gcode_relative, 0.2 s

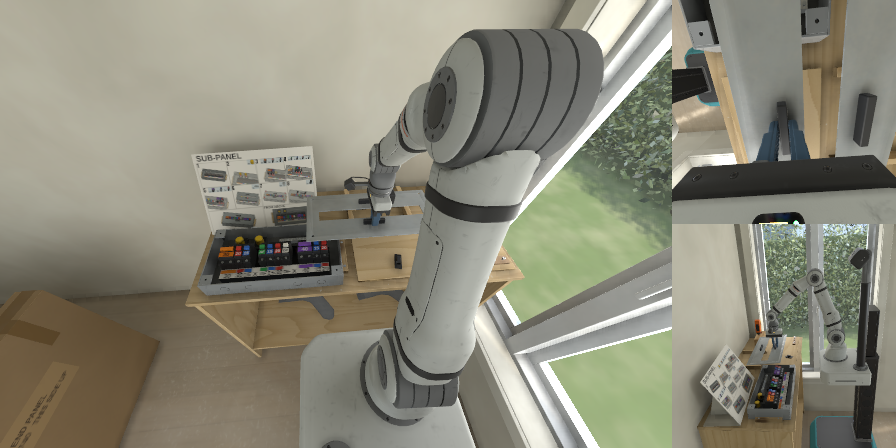R 473 -22 157, -2 -1 -100, 100 0 -2, 12. Base. Head -5 49. Camera 2 144 694, 65 -6 -76, -9 -100 0

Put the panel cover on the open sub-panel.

G91 G1 X-11.3 Y37.5 Z0.4 A0.0 B0.0 C0.0 S0.0
